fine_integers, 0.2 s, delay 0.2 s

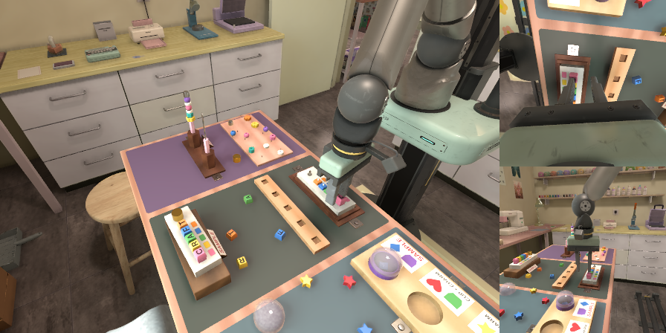R 501 147 63, 0 0 -100, 98 18 0, 30. Camera 859 415 495, -36 -67 -65, -87 49 -2
50116,14724,6257,-20134,-24091,-43,3008

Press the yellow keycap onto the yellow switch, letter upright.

56430,15004,6359,-16111,-26935,9,3007
